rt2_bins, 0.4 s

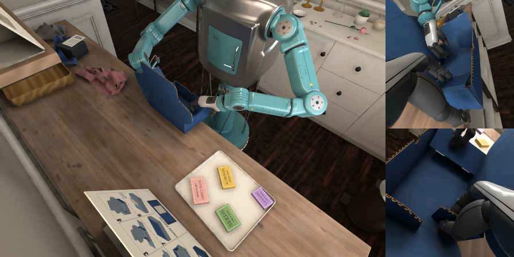R 482 -84 828, -15 -12 -98, 18 97 -15, 0, tips 17 39 123, 17 51 122, 4 51 122. L 406 130 863, -8 -25 -96, -47 86 -19, 74, tips 15 -4 125, 21 -91 126, 5 -95 125. Base. Camera 910 531 1575, -45 -41 -80, -70 71 3

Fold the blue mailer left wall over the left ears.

0 128 128 128 128 128 128 255 128 128 128 128 128 128 128 128 128 136 126 125 134 108 78 62 128 128 128 128 128 128 128 128 128 128 128 128
